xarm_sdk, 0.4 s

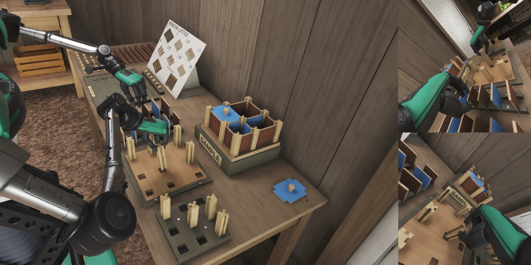R 431 -10 120, 11 -13 -99, 99 1 11, 2, tips 16 36 123, 16 62 124, 7 44 63, -10 42 56, -22 41 51. L 447 245 139, 16 -31 -94, -46 82 -35, 18, tips 15 -30 124, 24 -63 125, 6 -64 125, -10 -40 66, -21 -39 60. Base. Camera 190 -638 703, 42 67 -61, 87 -48 6
right.set_servo_cartesian([430.9, -10.4, 119.8, 173.6, 7.4, 89.9])
right.set_gripper_position(18)
right.move_thumb(15.5, 36.0, 123.0)
right.move_index(15.5, 61.6, 124.0)
right.move_middle(6.6, 44.4, 62.6)
right.move_ring(-10.4, 41.9, 56.3)
right.move_little(-21.8, 41.3, 51.4)
left.set_servo_cartesian([446.6, 244.7, 138.7, -159.6, -0.5, -150.9])
left.set_gripper_position(161)
left.move_thumb(15.3, -30.2, 124.4)
left.move_index(23.8, -63.3, 125.3)
left.move_middle(5.8, -63.5, 125.5)
left.move_ring(-10.2, -39.9, 66.0)
left.move_little(-21.3, -39.0, 59.7)
base.move(0.0, 0.0, 0.0)

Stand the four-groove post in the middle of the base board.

right.set_servo_cartesian([430.8, -10.3, 116.9, 173.8, 7.2, 90.0])
right.set_gripper_position(0)
right.move_thumb(20.3, 71.0, 104.2)
right.move_index(22.9, 27.0, 104.5)
right.move_middle(6.5, 43.9, 63.3)
right.move_ring(-10.2, 41.8, 56.2)
right.move_little(-21.3, 41.3, 51.3)
left.set_servo_cartesian([446.6, 244.2, 138.8, -159.6, -0.5, -150.9])
left.set_gripper_position(165)
left.move_thumb(15.2, -30.4, 124.4)
left.move_index(23.8, -64.1, 125.5)
left.move_ring(-10.3, -40.0, 65.8)
left.move_little(-21.8, -38.6, 60.5)
